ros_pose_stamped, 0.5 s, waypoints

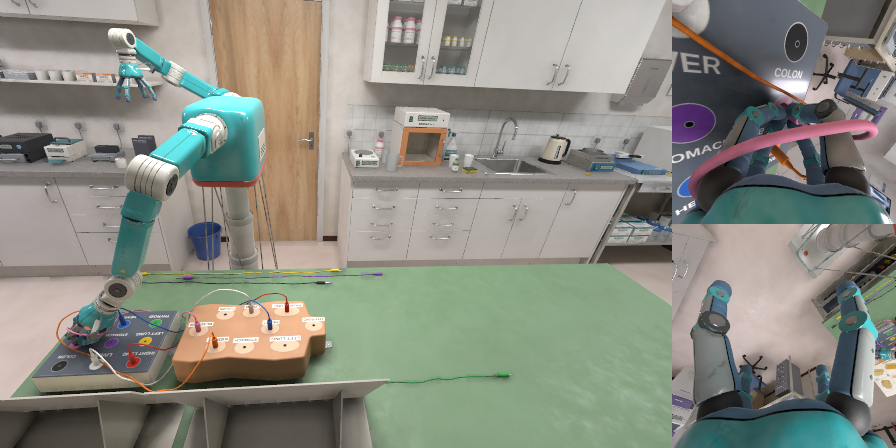R 399 -125 1448, -1 0 -100, 0 100 0, 126, tips 0 -73 123, 72 0 123, 0 72 123, -72 0 123. L 297 696 927, 65 15 -75, 32 84 44, 3, tips 0 12 120, 5 0 121, 0 -4 120, -14 0 122. Base. Camera -309 1350 1625, -10 -88 -47, -100 9 5
right_pose: {position: {x: 0.3986, y: -0.1247, z: 1.4477}, orientation: {x: 0.001, y: -1.000, z: 0.000, w: 0.003}}
right_gripper: {position: 0.1261}
right_thumb: {thumb_x: 0.0000, thumb_y: -0.0726, thumb_z: 0.1232}
right_index: {index_x: 0.0724, index_y: 0.0000, index_z: 0.1233}
right_middle: {middle_x: 0.0000, middle_y: 0.0724, middle_z: 0.1233}
right_ring: {ring_x: -0.0724, ring_y: 0.0000, ring_z: 0.1233}
left_pose: {position: {x: 0.2966, y: 0.6964, z: 0.9272}, orientation: {x: 0.232, y: 0.906, z: 0.163, w: 0.314}}
left_gripper: {position: 0.0029}
left_thumb: {thumb_x: 0.0000, thumb_y: 0.0120, thumb_z: 0.1200}
left_index: {index_x: 0.0052, index_y: 0.0000, index_z: 0.1214}
left_middle: {middle_x: 0.0000, middle_y: -0.0043, middle_z: 0.1204}
left_ring: {ring_x: -0.0138, ring_y: 0.0000, ring_z: 0.1219}
base: {forward: 0.0000, left: 0.0000, turn_left: 0.000}

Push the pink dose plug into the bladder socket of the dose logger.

right_pose: {position: {x: 0.3982, y: -0.1250, z: 1.4480}, orientation: {x: 0.001, y: -1.000, z: 0.000, w: 0.003}}
right_thumb: {thumb_x: 0.0000, thumb_y: -0.0725, thumb_z: 0.1232}
right_middle: {middle_x: 0.0000, middle_y: 0.0723, middle_z: 0.1233}
left_pose: {position: {x: 0.2966, y: 0.6951, z: 0.9284}, orientation: {x: 0.232, y: 0.906, z: 0.162, w: 0.314}}
left_gripper: {position: 0.0295}
left_thumb: {thumb_x: 0.0000, thumb_y: 0.0224, thumb_z: 0.1238}
left_index: {index_x: 0.0198, index_y: 0.0000, index_z: 0.1229}
left_middle: {middle_x: 0.0000, middle_y: -0.0200, middle_z: 0.1229}
left_ring: {ring_x: -0.0217, ring_y: 0.0000, ring_z: 0.1233}
